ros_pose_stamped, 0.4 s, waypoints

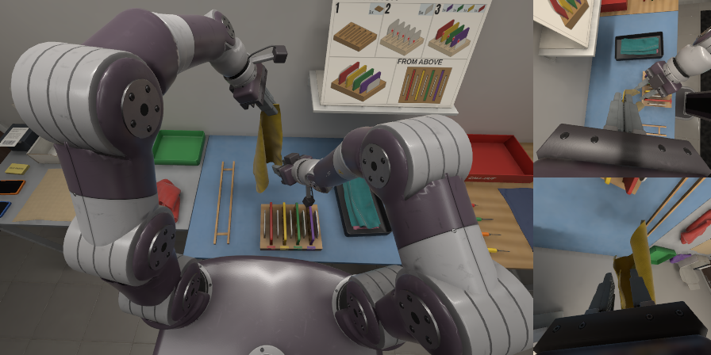R 447 -6 1068, 57 44 -69, -61 80 0, 29. L 482 32 1270, 21 -46 -86, -97 3 -25, 6. Base. Head 5 57. Camera 12 6 1677, 54 4 -84, 8 -100 0
right_pose: {position: {x: 0.4467, y: -0.0059, z: 1.0675}, orientation: {x: -0.294, y: 0.871, z: 0.127, w: 0.372}}
right_gripper: {position: 0.0295}
left_pose: {position: {x: 0.4816, y: 0.0316, z: 1.2695}, orientation: {x: 0.649, y: -0.714, z: 0.249, w: 0.082}}
left_gripper: {position: 0.0056}
base: {forward: 0.0000, left: 0.0000, turn_left: 0.000}
head: {pan: 0.080, tilt: 0.998}

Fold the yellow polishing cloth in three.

right_pose: {position: {x: 0.4491, y: -0.0037, z: 1.0645}, orientation: {x: -0.294, y: 0.871, z: 0.126, w: 0.373}}
left_pose: {position: {x: 0.4814, y: 0.0317, z: 1.2697}, orientation: {x: 0.650, y: -0.714, z: 0.249, w: 0.082}}
left_gripper: {position: 0.0001}
base: {forward: 0.0000, left: 0.0004, turn_left: 0.000}
head: {pan: 0.081, tilt: 0.998}
